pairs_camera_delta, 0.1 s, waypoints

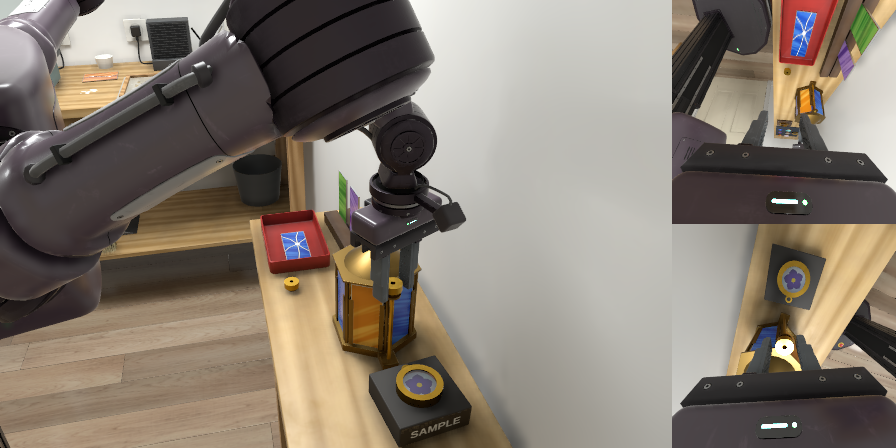R 75 79 728, 1 86 51, -79 32 -53, 35. L -118 -184 933, 14 99 -9, 98 -12 18, 45. Base. Camera 1449, -1 -85 -52

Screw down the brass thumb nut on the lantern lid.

R: position x=+0 y=+0 z=-1 rotation rx=-0.2 ry=-14.1 rz=-8.5 grip=-35 | L: position x=+0 y=+0 z=+0 rotation rx=+0.0 ry=-0.7 rz=-0.2 | base forward=+0 left=+0 turn_left=+0.0
